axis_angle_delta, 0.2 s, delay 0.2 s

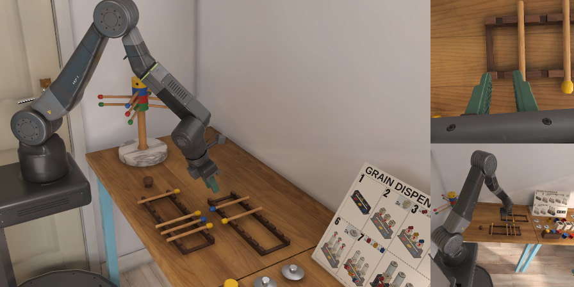R 495 -339 81, 40 2 -91, 5 -100 0, 26. Camera -113 -1326 800, 48 76 -44, 85 -52 2

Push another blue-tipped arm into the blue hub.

position: 0.8 -3.2 -2.2; rotation: -0.13 -0.10 -0.99 2.7
